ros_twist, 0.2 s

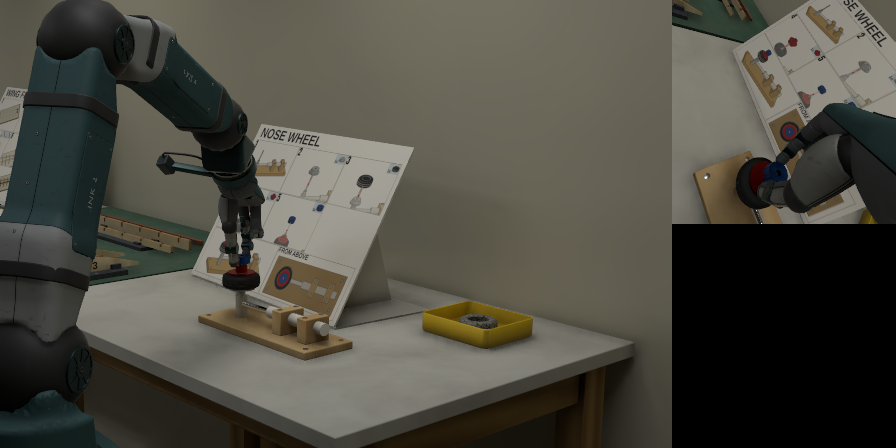R 522 331 958, 0 0 -100, 83 56 0, 15, tips 17 25 125, 15 66 126, 7 44 72. Base. Camera -364 -1057 1314, 60 78 -18, 80 -61 2

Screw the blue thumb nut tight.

twist: {linear: {x: 0.000, y: 0.000, z: 0.000}, angular: {x: 0.00, y: 0.00, z: 0.00}}
gripper: {position: 0.018}
thumb: {thumb_x: -0.038, thumb_y: 0.003, thumb_z: 0.000}
index: {index_x: 0.037, index_y: -0.003, index_z: 0.000}
middle: {middle_x: 0.000, middle_y: 0.000, middle_z: 0.000}
cmd_vel: {linear: {x: 0.000, y: 0.000}, angular: {z: 0.00}}
